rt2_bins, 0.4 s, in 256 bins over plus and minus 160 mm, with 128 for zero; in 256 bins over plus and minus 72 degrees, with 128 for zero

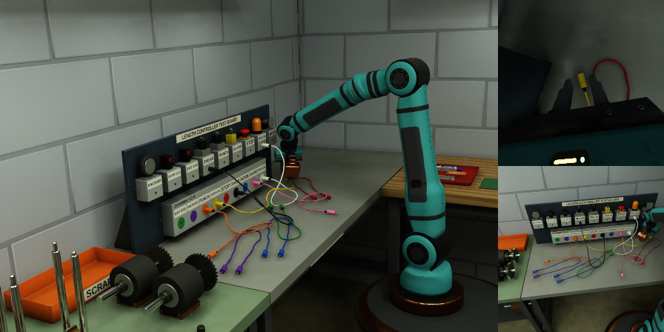R 719 -71 45, 31 -29 -91, -68 -73 0, 32. Camera -695 1761 668, 64 -72 -25, -75 -65 -5

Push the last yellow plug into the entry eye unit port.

0 127 130 125 128 128 130 180
